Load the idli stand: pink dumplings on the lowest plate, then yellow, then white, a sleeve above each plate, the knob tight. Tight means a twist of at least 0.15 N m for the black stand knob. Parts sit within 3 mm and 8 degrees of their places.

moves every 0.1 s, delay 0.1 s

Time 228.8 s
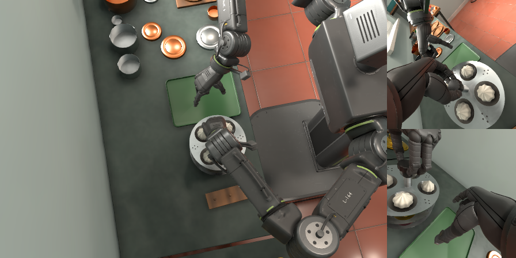C574 R510816361511597476410500457056t512493604i512586605m506536562r491534555l482533550e529756456 L517807329499599487500487401023t515478604i519442605m504443604r492465548l482465543e560750256

L502501499501554499500t498468486i499520493m501514494r500499499e476511522
L502501499501545499500e480503522
L503501499501531500500t495468486m500514495e487494518
L503501499500518500500
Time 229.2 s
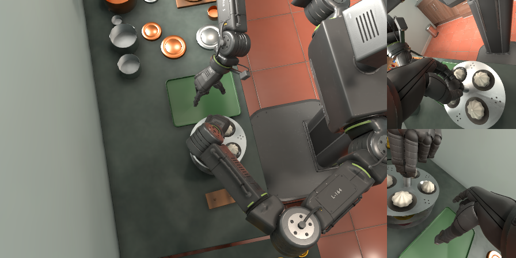C574 R510816362511597476410500457056t512493604i512586605m506536562r491534555l482533550e529756456 L516807329494599490446488416023t517478604i519442605m505444604r492464547l482465543e554752262

hold
Lt493468485m501513494
hold
hold
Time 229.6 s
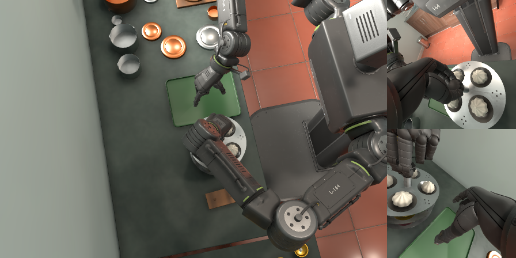C574 R510816361511597476410500457056t512493604i512586605m506536562r491534555l482533550e529756456 L517807329492599491439488422022t517478604i519442605m504444605r492464547l482465543e553751263

R499491501500504500500 L502501498500494499500
R498483501500508500500 L502501498500487499500t497475491i499515496m500510496
R495473497500514500500 L502501498500487500500t497491498i500505499m500503499
R494469490500517500500 L502500499500490500500t501500500i500499500m499500500
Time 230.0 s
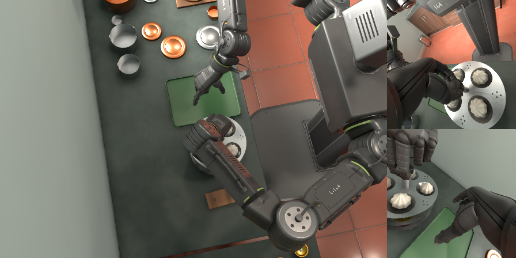C574 R510813362510596476407500462056t512493604i512586605m506536562r491534555l482533550e529754455 L517807329493599490445488417023t517479604i519442605m505444605r492464547l482465543e554751262

R495471484500517500500 L501495499500486500500t501501500i500499500m500499500
R498478481501514500500 L501489499500476500500t501501500i500498500m500499500
R501486485 L501483499500459500500t501501500i500498500m501498500e521480487
R502492491500504501500 L501480499500445500500t499505500i499494500m500495500r500501501l500500501e528470486
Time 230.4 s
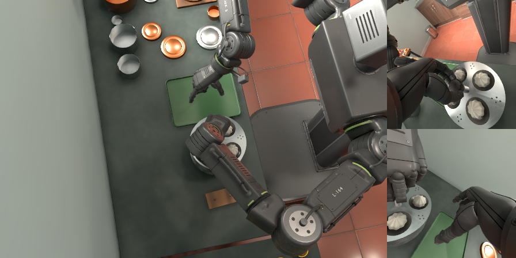C574 R508804357506597475402500479056t512493604i512586605m506536562r491534555l482533550e526749448 L517806329495599489462488408028t517481604i519440605m504441605r492464547l482465543e558748259

L501480500500436500500t498510500i500490500m501489500r500502503l501502502e532462490
L500482501500432500500t497508500i500493500m500491500r500501505l500501504e533454498
L500488501501431500500t497505500i501497500m500495500r500501503l500501503e530452507
L501493500501430500500m500499500r500500502e523459511
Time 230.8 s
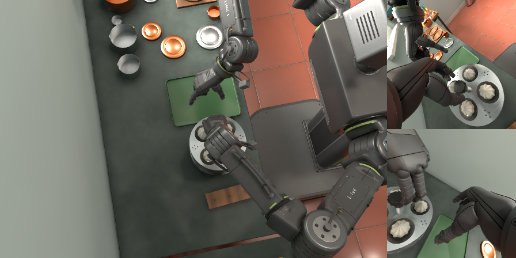C574 R508803356505597474402500481056t512493604i512586605m506536562r491534555l482533550e526748447 L517800329504599487530487405045t515489604i519431606m505431605r492466551l482467546e568734258

L501497500501430500500t498500500r500500502l500500501e512473511
L501498500501432501500l500500501e503479515
L500498501501440502500r500500502l501500501
L499498499501452502500t500503500i500497500m500497500r500500502l501500501
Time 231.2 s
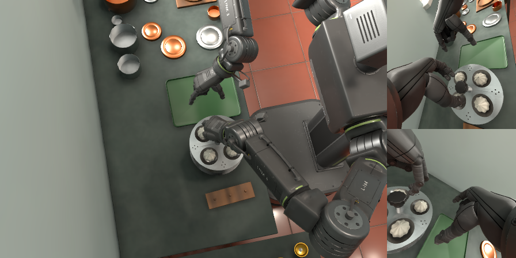C574 R508803356505597474402500481056t512493604i512586605m506536562r491534555l482533550e526748447 L517799329512599492582486444046t513490604i520431606m505431605r492466553l482467547e571727260

L502497490501469502500t500508500i500492500m500492500l500500501
L505496478501483501500t500513500i500487500m500487500r500500502l500500501e513504486
L506496466503490502500t500514500i500487500m500486500l500500501e521518468
L507499459505491502500i500491500l500500501e525531457
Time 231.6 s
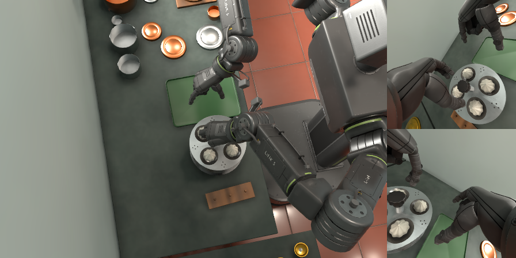C574 R508803356505597474402500481056t512493604i512586605m506536562r491534555l482533550e526748447 L517798325512599498598488484067t513500605i520420606m505421606r492466555l482467549e574725260

L505504458509488504500l500500501e527539454
L504507460511484505500e528544456
L503510463513481506500e529546461
L502511465513481507500e531544466
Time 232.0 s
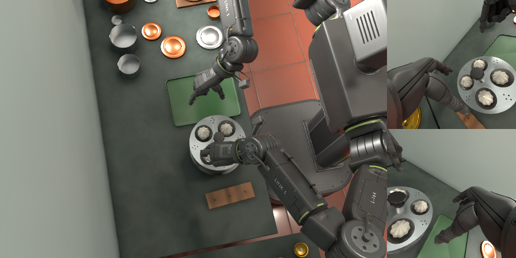C574 R508803356505597474402500481056t512493604i512586605m506536562r491534555l482533550e526748447 L519799312507599510600494497080t513507604i520415606m505414605r492466556l482467550e583738246

L502510468512482507500e529542473
L502509472510484506500e526537479
L502506482507489504500
L501503491
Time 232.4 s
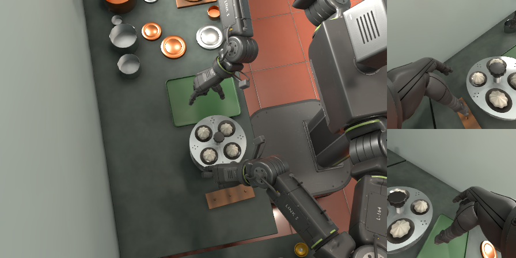C574 R508803356505597474402500481056t512493604i512586605m506536562r491534555l482533550e526748447 L519803303496597523599500516080t513507604i520416606m505414605r492466556l482467550e592750238

hold
hold
hold
L501499500
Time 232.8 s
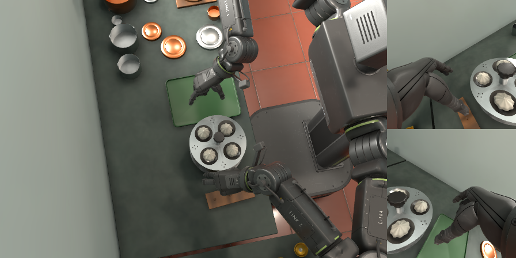C574 R508803356505597474402500481056t512493604i512586605m506536562r491534555l482533550e526748447 L518803301494597525598501519080t513507604i520416606m505414605r492466556l482467550e593751237

R502496499t500508501i500492501
R505490496t500513501i500486501
R513492487t500513500i500487500e496489484
R524502475t500510500i500490500e491483466
R534514465t500503500i500496500e488480449
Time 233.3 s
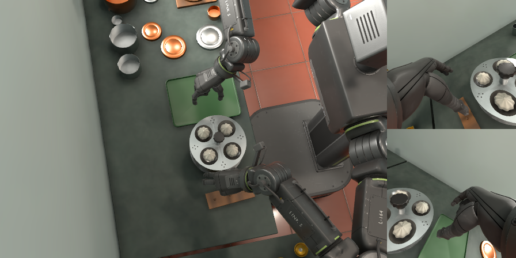C574 R510801353505597474402500481035t512506605i512572605m506536562r491534555l482533550e525745442 L518803301494597525598501519080t513507604i520416606m505414605r492466556l482467550e593751237

R539523460t500504500i500496500e489478437
R535527466e491486440
R525528476e493494453
R515523488i500497500e495499470
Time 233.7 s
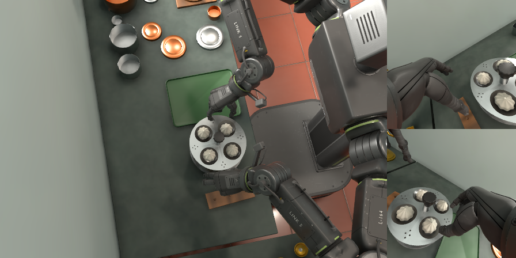C574 R521808341505597475402500481029t512510605i512567605m506536562r491534555l482533550e521740424 L518803301495597525598501519080t513507604i520416606m505414605r492466556l482467550e593751237

R507514496t501503500i501495500m500500499r500500498l500500499e498500484
Rt500501500i500499500m500500501r501500500l501500500
Ri500502500r500500501
Rr500500501l500500501
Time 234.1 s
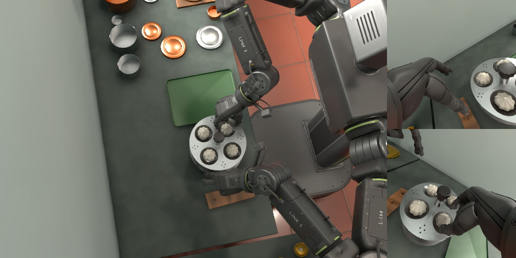C574 R523813339505597475402500481025t513512605i513564605m506536562r492534555l482533550e521740420 L518803301495597525598501519080t513507604i520416606m505414605r492466556l482467550e593751237

hold
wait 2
R500506501
R500512501
R501517501
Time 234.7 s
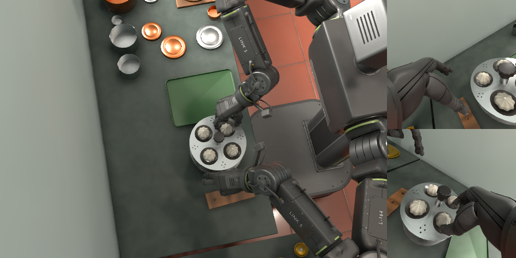C574 R523814339505597475402500481027t512512605i513566605m506536563r492534555l482533550e520741420 L518803301494597525598501519080t513507604i520416606m505414605r492466556l482467550e593751237

R501517501
R501513501
hold
hold
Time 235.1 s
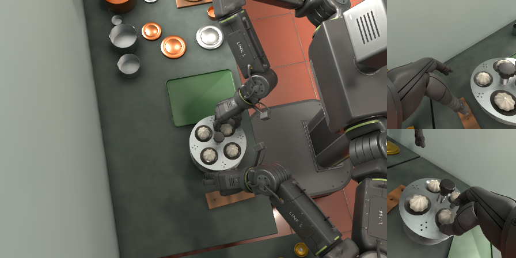C574 R523819339505597475402500481027t512512605i513566605m506536563r492534555l482533550e519745418 L518803301495597525598501519080t513507604i520416606m505414605r492466556l482467550e593751237

Rt500503500i500497500
Rt500505500i500495500
Rt500505500i500495500
Rt500505500i500495500
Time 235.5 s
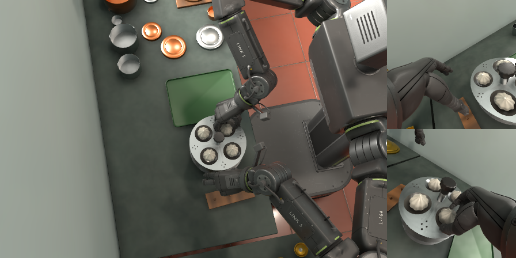C574 R523819339505597475402500481022t513515605i513563605m506536563r492534555l482533550e519745418 L518803301494597525598501519080t513507604i520416606m505414605r492466556l482467550e593751237

Rt500505500i500495500
Rt500505500i500495500
Rt500503499i500496499m500500499
Rt501504499i501495499m500500498r500500498l501500498
Rt500506499i501493499m500500497
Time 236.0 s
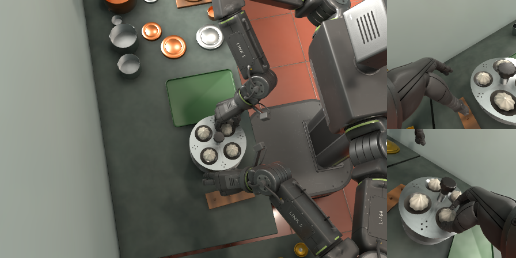C574 R523819339505597475402500481017t513518605i512559605m506536562r492534555l482533550e519745418 L518803301494597525598501519080t513507604i520416606m505414605r492466556l482467550e593751237

R501499502t500507499r500500497l501500498
R501498504m500500497l500500498
hold
hold
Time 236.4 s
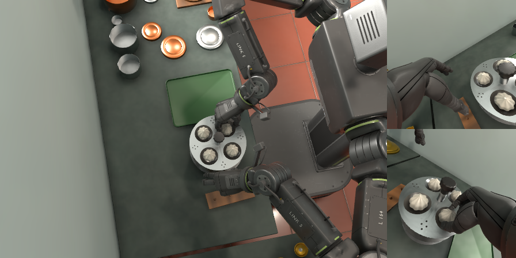C574 R523819340505597475402500481016t512519605i513558606m506536559r492534552l482533547e519745419 L518803301494597525598501519080t513507604i520416606m505414605r492466556l482467550e593751237

Rr500501499l500501499
hold
hold
Rt500503500i500497500
Rt500499500i500501500r500499500l500499500
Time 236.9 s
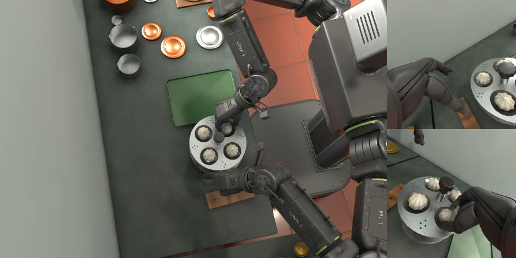C574 R523819340505597475402500481015t512519605i513558606m506536558r492535551l482534546e519744419 L518803301494597525598501519080t513507604i520416606m505414605r492466556l482467550e593751237

hold
Rt500498500i500502500
Rt500498500i500502500
Rt500497500i500503500
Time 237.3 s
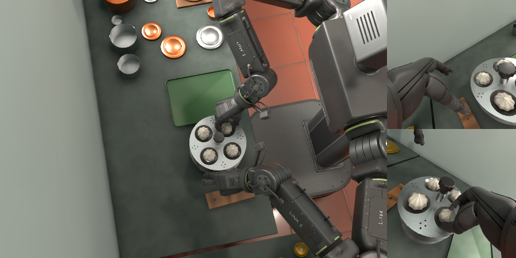C574 R523819340505597475402500481018t512517605i513560606m506536558r492534551l482533546e519744419 L518803301494597525598501519080t513507604i520416606m505414605r492466556l482467550e593751237

Rt500497500i500504500m500500501r500500501l500500501
Rt500498500m500500503r500500503
Rm500500503l501500501
Rt501500500m500500503l501500501
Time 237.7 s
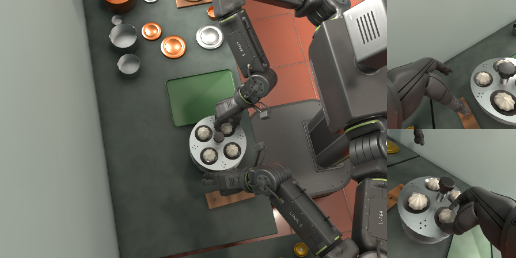C574 R523819340505597475402500481023t512515605i513564606m506536560r492533554l482533547e519744419 L518803301494597525598501519080t513507604i520416606m505414605r492466556l482467550e593751237

R501495502r500500501l500500501
R500486503r500500501l500500502
R494476508t500496500i500504500e509483517
R484467516t500490500i500510500
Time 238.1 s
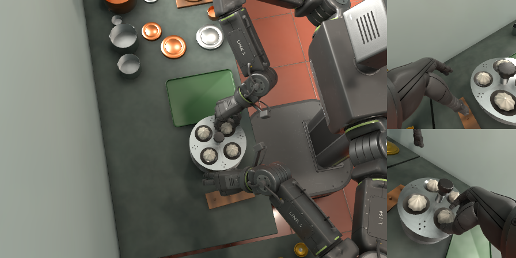C574 R522816341505597475402500481024t513514605i513565606m506536562r492533555l482533549e520742421 L518803301495597525598501519080t513507604i520416606m505414605r492466556l482467550e593751237

R472464525t500485500i500514500l500500501
R462466531t500483500i500516499
R463474534t500487500i500512499
R471483533i500507499
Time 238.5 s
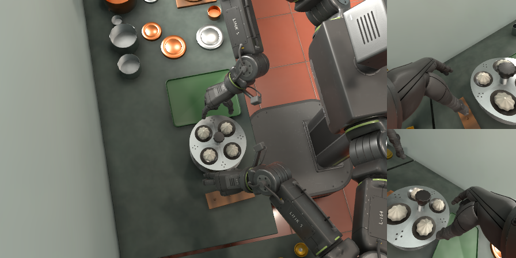C574 R512805349505597474402500481052t513495605i513584605m506536562r492533555l482533550e525738436 L518803301494597525598501519080t513507604i520416606m505414605r492466556l482467550e593751237

R483491526e512501530
R492496516
hold
hold
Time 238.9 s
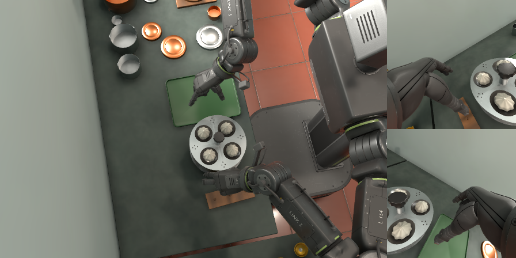C574 R508803356505597474402500481055t513493604i512586605m506536562r492533555l482533550e529738444 L518803301494597525598501519080t513507604i520416606m505414605r492466556l482467550e593751237

hold
hold
hold
hold
